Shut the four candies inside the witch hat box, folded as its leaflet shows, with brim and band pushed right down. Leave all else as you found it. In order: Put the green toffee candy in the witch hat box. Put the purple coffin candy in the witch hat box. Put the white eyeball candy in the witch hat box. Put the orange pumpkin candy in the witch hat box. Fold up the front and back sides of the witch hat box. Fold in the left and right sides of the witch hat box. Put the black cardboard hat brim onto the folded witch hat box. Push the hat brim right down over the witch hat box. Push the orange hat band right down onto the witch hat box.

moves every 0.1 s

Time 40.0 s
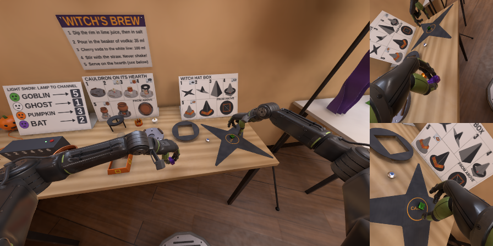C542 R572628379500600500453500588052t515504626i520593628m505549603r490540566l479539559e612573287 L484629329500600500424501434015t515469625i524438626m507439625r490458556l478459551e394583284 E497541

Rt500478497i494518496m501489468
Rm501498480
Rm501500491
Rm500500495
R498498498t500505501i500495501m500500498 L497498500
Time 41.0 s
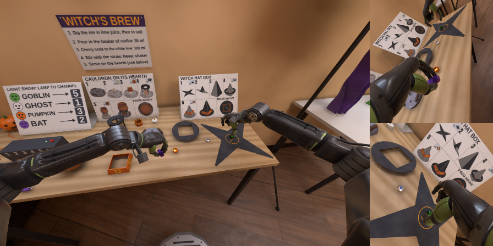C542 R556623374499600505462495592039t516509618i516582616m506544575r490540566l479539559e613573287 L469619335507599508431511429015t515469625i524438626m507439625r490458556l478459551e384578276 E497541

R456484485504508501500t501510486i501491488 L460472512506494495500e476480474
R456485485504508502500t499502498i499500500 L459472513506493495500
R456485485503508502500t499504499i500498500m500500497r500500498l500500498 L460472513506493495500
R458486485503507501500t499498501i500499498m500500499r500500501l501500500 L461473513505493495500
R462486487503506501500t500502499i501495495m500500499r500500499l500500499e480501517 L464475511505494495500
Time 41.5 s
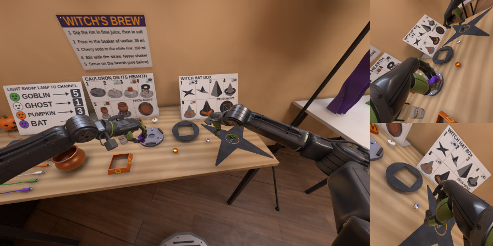C542 R533615366498599512475488596029t515516610i516576608m506544573r490540565l479539559e606575293 L448604342515597520442525423015t515469625i524438626m507439625r490458556l478459551e374569262 E497541

R471489490503505501500t500502500i501496497m500500497r500500497l501501498e484501513 L472481509504495496500
R480492492502504501500t501502497i500500501m500500501r500500501l500500501e487501510 L481486506503496498500
R490497495i500501501m500500502 L492492503502498499500
Rt501501497
R501500499500500500500i500499499m500500501r499500500
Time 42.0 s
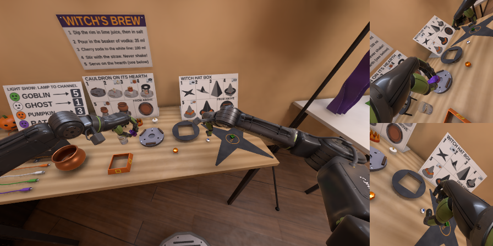C542 R525612364497599515480485597026t516518607i516575608m506544574r490540566l479539560e601575297 L441599345517595525446530421015t515469625i524438626m507439625r490458556l478459551e371566256 E497541

Ri500501500
Ri500501500
hold
R501499499
R502499499
R503499499 L502499499
hold
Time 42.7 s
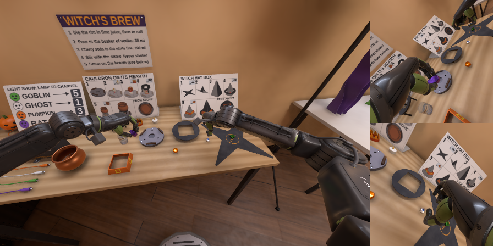C542 R526612364497599515480485597026t516519606i516576607m506543574r490540566l479539560e601575297 L441600345517595525446530421015t515469625i524438626m507439625r490458556l478459551e371566256 E497541

hold
hold
B502498496
B510492483
B519484466
B527477451
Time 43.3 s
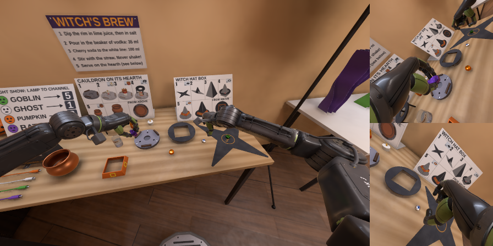C541 R527612365498599515480485597026t516519606i516576607m506543574r490540566l479539560e603575299 L442599346517595525446531421015t515469625i524438626m507439625r490458556l478459551e373566259 E497541

B533471441
B535469436
B534470438
B530474446
B523480458
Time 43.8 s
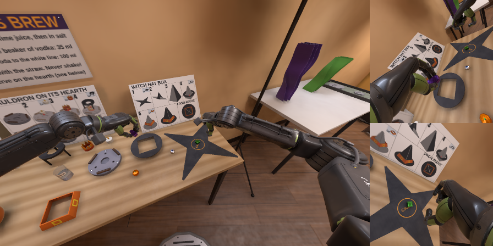C542 R526613363497599514480486597026t516519606i516576607m506543574r490540566l479539560e604575295 L441600345517596524446530421015t515469625i524438626m507439625r490458556l478459551e372566259 E497541

B513488475
hold
hold
hold
hold
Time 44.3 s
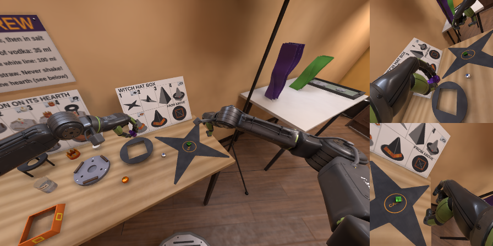C542 R526612364497599515480485597026t516519606i516576607m506543574r490540566l479539560e602575297 L441599345517595525446530421015t515469625i524438626m507439625r490458556l478459551e371566256 E497541

hold
hold
hold
Lm499505497r500499500l500499500
hold
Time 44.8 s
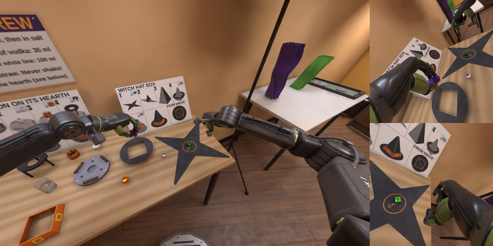C542 R526612364497599515480485597026t516519606i516576607m506543574r490540566l479539560e601575297 L441600345517595525446530421015t515469625i524438626m506439625r490458556l478459551e371566256 E497541

hold
R490503496499499500500 Lt501490497m500503499
R478507493498498500500
R467511489498497499500
R461512487497497499500
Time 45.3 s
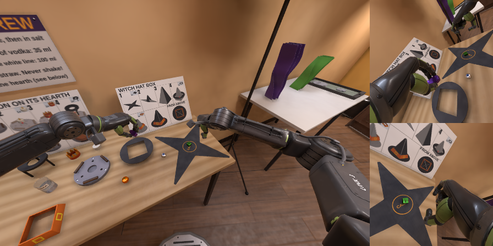C542 R517615361497599512477487597026t516519606i516576607m506543574r490540566l479539560e596577300 L441600345517595525446530421015t515469625i524438626m506440625r490457556l478458551e371566256 E497541

R458513486497497499500
R458513486497496499500e467506514
R458514485497496499500
R458513486497496500500
R458514486497496500500
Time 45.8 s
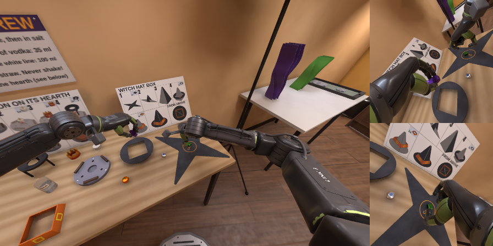C542 R494623353499600506470494595026t516519606i516576607m506543574r490540566l479539560e578582307 L441600345517595525446530421015t515469625i524438626m506440625r490457556l478458551e371566256 E497541

R459514486497496499500
R460513486497497499500e464505505
R464511487497497500500
R472508490498497500500
R482506492
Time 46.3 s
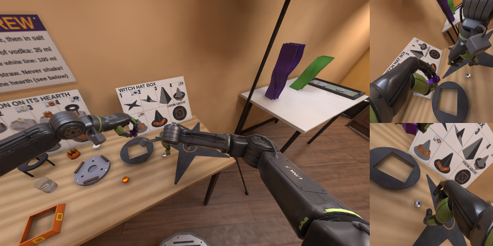C542 R475630347500600501465499594026t516519606i516576607m506543574r490540566l479539560e560586309 L442600345517595525446530421015t515469625i524438626m506440625r490457556l478458551e372566256 E497541

R492502496
hold
R501499499
hold
R501501499
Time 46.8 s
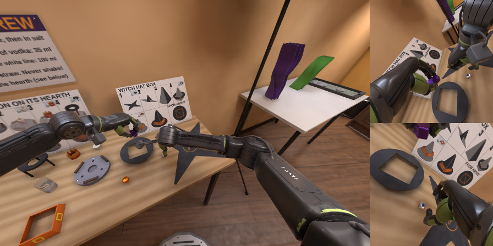C542 R471631346500600501464500593026t516519606i516576607m506543574r490540566l479539560e558586309 L442600345517595525446530421015t515469625i524438626m506440625r490457556l478458551e372566256 E497541

R501510499
R501521498
R501525498
R501525498
R501522499500500500500e498507497
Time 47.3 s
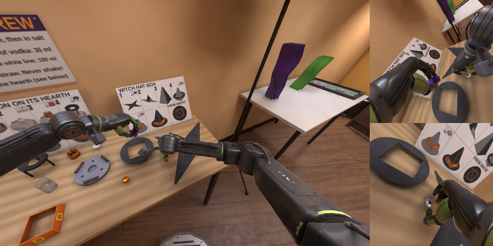C542 R471643345500600500464500593026t516519606i516576607m506543574r490540566l479539560e557592306 L442600345517595525446530421015t515469625i524438626m506440625r490457556l478458551e372566256 E497541

R501517499
R501508499
Lt500490498
hold
Rt500504500i500496501
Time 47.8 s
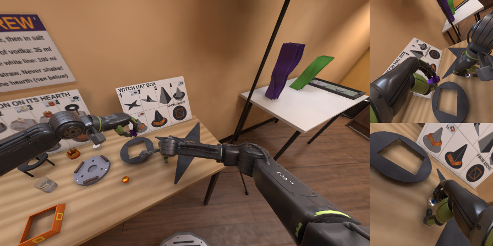C542 R471646346500600501464499593026t516519606i516575606m506543574r490540566l479539560e557592306 L442599345517595525446530421015t514469625i524438626m506440625r490457556l478458551e372566257 E497541

hold
hold
Ri500496501
Ri500496501
Ri500496501
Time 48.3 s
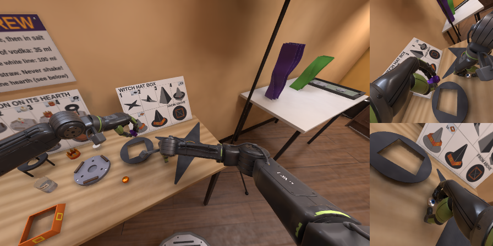C542 R471646346500600501464499593019t516523606i517570607m506543574r490540566l479539560e557592306 L442599345517595525446530421015t514469625i524438626m506439625r490457556l478458551e372566257 E497541

Rt501503500i500496501
Rt501504500i500496501
Ri500496501
Rt500503500i500496501
Rt500499500i500501501
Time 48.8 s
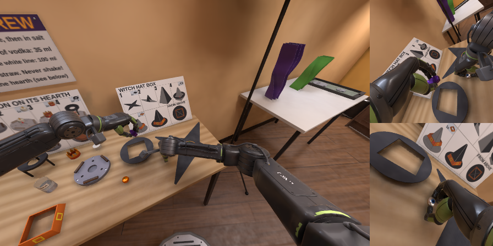C542 R471646346500600501464499593013t517526606i518565607m506543574r490540566l479539560e557592306 L442599345517595525446530421015t514469625i524438626m506439625r490457556l478458551e372566257 E497541

Rt500500499i500499500m500500499l500500499
Rt500503499i500497499m500500497r501500497l501500497
hold
Rt501504499i501496499m500500497r500500497
Rm500500497r500500497l501501497
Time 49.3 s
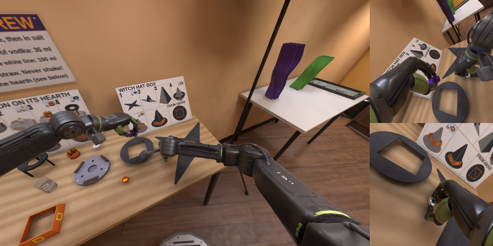C542 R471646346500600501464499593012t517528606i518565606m506543571r490540563l479539557e557592306 L442599345517595525446530421015t514469625i524438626m506439625r490457556l478458551e372566257 E497541

Ri501495499m500500497
Ri500495500m500500497r500500497
Rm500500497r500500497l500500498
R501499498
R501488498t499502499m500500497r500501498l500500498
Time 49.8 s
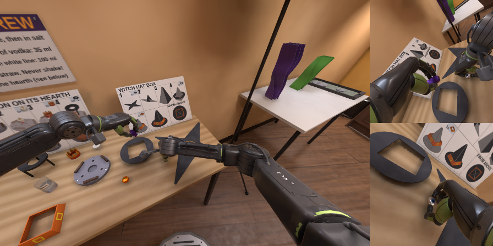C542 R471646346500600500464500593011t518528606i517565608m506544566r491540559l479540553e557592306 L442599345517595525446530421015t514469625i524438626m506439625r490457556l478458551e372566257 E497541

R502474498
R505462493
R508458484500500500500i501495497m500501498r499501499l500501499
R513458476501501500500e513484506
R516460469e515485505 L503499499
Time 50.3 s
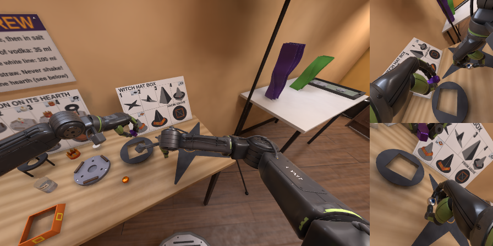C542 R475626338500600502465498594011t517529606i518565607m506544563r490541557l479541552e561586309 L442599345517595525446530421015t514469625i524438626m506439625r490457556l478458551e372566256 E497541

R519462467501501500500i501495498r500501499l500501499e514487503 L513503501499501501500
R521462468e514486503 L525508503498502502500
R523461471500501500500 L536512505497502503500
R525460474501501500500 L543515506496502504500
R528459477501502500500e515480503 L546516506495502504500
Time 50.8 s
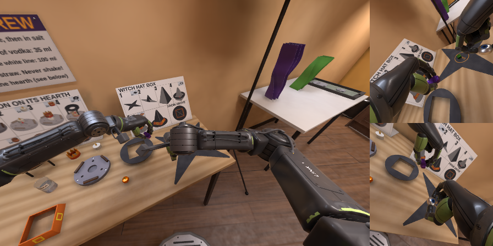C542 R487605323499600504467496594011t517529606i518565607m506545563r490542556l478542551e570579310 L458606348513597519442523422015t514469625i524438626m506439625r490457556l478458551e378571269 E497541

R529459480e519466504 L546516506495503504500t502490497i499506498m500503499
R531459484501501500500e527450502 L547516506496503504500
R533459487501501500500e533446497 L547516506496503503500
R535460491501502500500e535455490 L546516506496503503500e520508520
R537461495501502500500e538460484 L546516506496502504500e539506530
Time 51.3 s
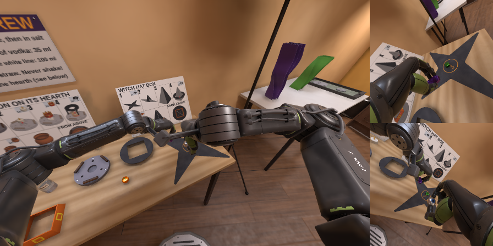C542 R504585316498600506470494595011t517529606i518565607m506545563r490542556l478542551e584557309 L482616351508599510437512423015t515469625i524438625m506439625r490457556l478458551e395577288 E497541

R538462501501502500500e541468479 L547515507496502504500
R540466506501502500500e541483476 L547518506496503504500
R540468513502502501500e538492474 L544514506496503504500
R538474519502502500500e536497474 L540514505496502503500
R535483528502502500500e527505478 L531511504498502502500
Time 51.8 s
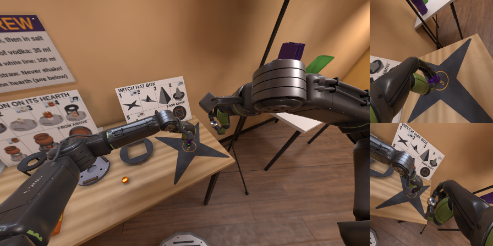C542 R525568324498600510474490596011t517529606i518565607m506545563r490542556l478542551e604546296 L505625355501600501433501426015t515469625i524438625m506439625r490457556l478458551e418579301 E497541

R528493536502503501500e521510483 L520507502499501501500
R516509540502503501500e510517493 L509503501
R504522540503503500500e499521503 L501500500500500500500
R493531535503503500500e492522509
R486533528
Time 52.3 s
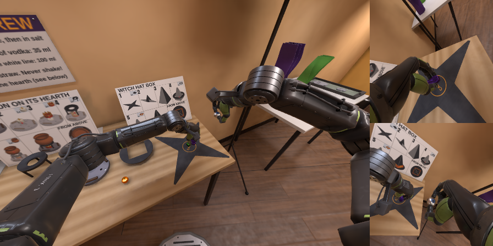C542 R529577345497599513479487597011t517529606i518565607m506545563r490542556l478542551e608555293 L509626356500600500432500426015t515469625i524438625m506439625r490457556l478458551e424580303 E497541

R486528519502501500500
R489519512502501500500
R493509505
R497502500
hold
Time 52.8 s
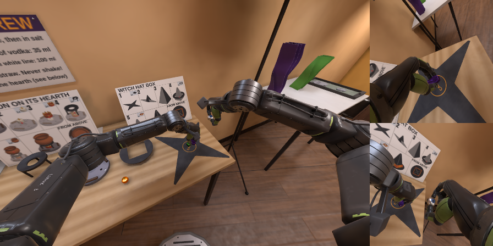C542 R526585350497599514479485597011t517529606i518565607m506545563r490542556l478542551e605560296 L509626356500600500432500426015t515469625i524438625m506439625r490457556l478458551e424580303 E497541

hold
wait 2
R498499499
R497499499 L498499499
hold
hold
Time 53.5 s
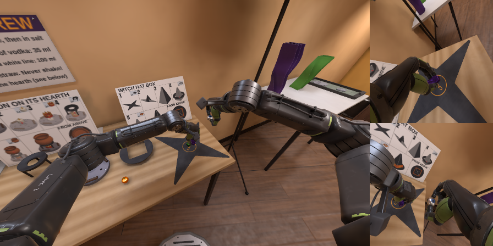C542 R526585350497599514480485597011t517529606i518565607m506545563r490542556l478542551e604560297 L509626356500600500432500426015t515469625i524438625m506439625r490457556l478458551e424580302 E497541

hold
L500510499
L501521499
L501526498
L500523498
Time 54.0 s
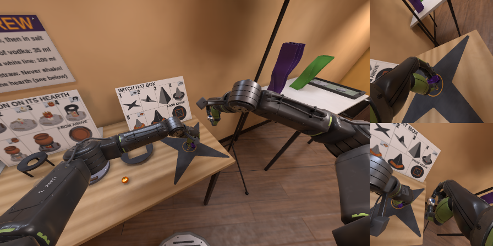C542 R526585350497599514479485597011t517529606i518565607m506545563r490542556l478542551e604560297 L509635356500600500432500426015t515469625i524438625m506439625r490457556l478458551e425584301 E497541

L500521498
L500516499t501492498i499504499
L499509499t500497500i500502500m500501500
Lt500501500i500499500m500499500
Lt500503500i500497500m500497500
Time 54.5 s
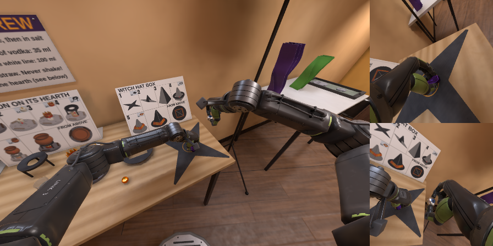C542 R526585350497599515479485597011t517529606i518565607m506545563r490542556l478542551e604560297 L509641356500600500432500426017t515470625i524437626m506439625r490457556l478458551e426587300 E497541

Lt500505500i500495500m500495500
Lt500507499i500493499m500492500r500501502l501502502
Lt501507499i500496500m500494500r500502506l500501503
Lr500501505l500501504
Lt500501500r500501503l500501503
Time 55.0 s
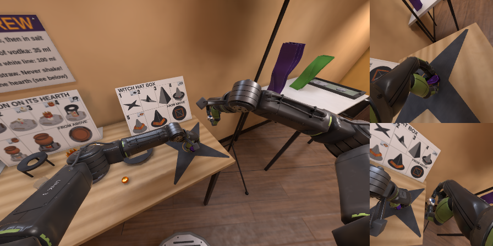C542 R526585350497599514479485597011t517529606i518565607m506545563r490542556l478542551e604560297 L509641356500600500432500426032t515478624i524430626m506431625r490459561l478459555e426587300 E497541

Lt500498500r500500502l501502504
Lr500500502
Lr500500502l501501503
Lr500500502
R498500499 L500496499t500502500i500498499m500498500r500500502
R496509502499498500500 L500485499r500500502
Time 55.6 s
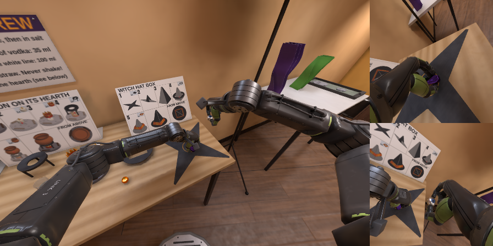C542 R526585350497599515479485597011t517529606i518565607m506545563r490542556l478542551e604560297 L509641356500600500432500426030t515476624i524431626m506430625r490459564l479461559e426587300 E497541

R493521505498496499500 L498473498t500506500i500494500m500494500
R491532509498494499500 L490468494500502500500t500509500i500490500m500490500
R489538511497493499500 L480470488500503500500t500508500m500492500
R488542511496492499500 L467480482500505500500i500495500m500495500e464488491
R487542512497491499500 L457492476500507500500e456492484
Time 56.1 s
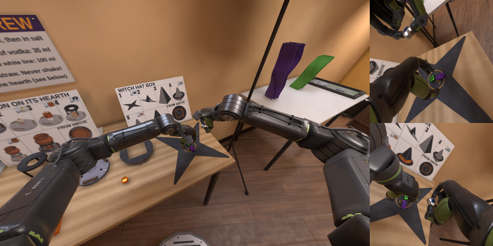C542 R521603355497600508468491594011t517529606i518565607m506545563r490542556l478542551e601568298 L501627351500600500429500429051t515486624i524420625m506420625r490459566l479461559e416581299 E497541

R487542512497491499500e490515504 L453498474500508500500
R488542511497492499500 L453499473499508500500
R489539511497492499500 L454499473499508500500
R490537510497493499500 L454500473500508500500
R492528508498495499500 L454500474500508500500
